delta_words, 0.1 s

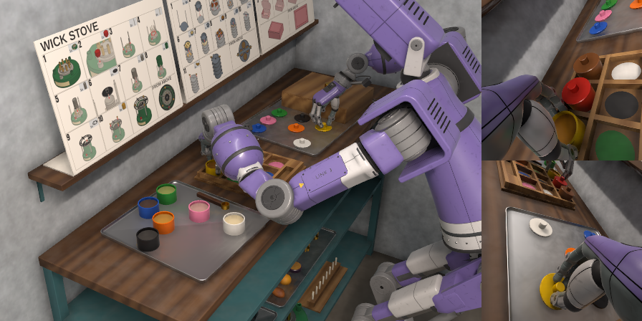R 284 897 1781, 0 100 0, -96 0 -29, 14, tips 15 32 125, 24 61 125, 6 61 125, -10 40 66. L -68 882 1482, -1 100 0, 26 0 -97, 50, tips 15 -13 124, 24 -78 125, 6 -79 125, -10 -43 56. Base. Camera 924, 0 51 86, 100 -1 0

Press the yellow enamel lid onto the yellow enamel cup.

R left 1 up 3 away 1 tipaway 0 close 14t500506499i500496500m500497500r500500499 L up 5 open 2t500502500i500498500m500498500r500500500 B500500500
